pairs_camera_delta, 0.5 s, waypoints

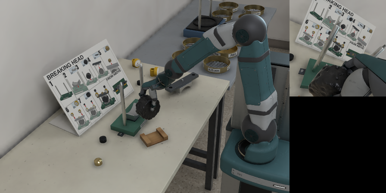R 12 35 1519, -10 88 46, -58 -43 69, 44, tips 14 17 125, 21 75 125, 4 76 125. Base. Camera 1013, -5 -83 -56

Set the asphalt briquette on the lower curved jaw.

position x=-36 y=-39 z=+44 rotation rx=+8.3 ry=-8.3 rz=-16.6 grip=-15 thumb thumb_x=+6 thumb_y=+39 thumb_z=-13 index index_x=-1 index_y=-26 index_z=-8 middle middle_x=+0 middle_y=-15 middle_z=-4 | base forward=+1 left=+0 turn_left=+0.0
